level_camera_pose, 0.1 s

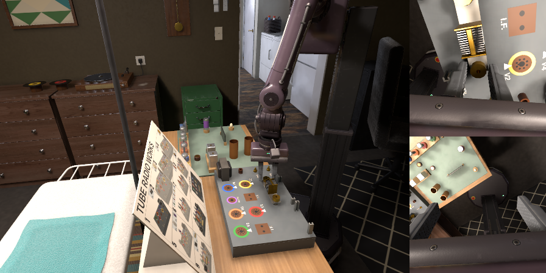R 70 21 1226, 0 100 0, 37 0 93, 110. L 183 517 685, 0 100 0, -99 0 16, 30. Base. Camera 595, -2 46 89, 100 5 0
R518505556500600500537500593110 L546629421500600500401500516030 B500500500

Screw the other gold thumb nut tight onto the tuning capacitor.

L545629421500600500401500487030
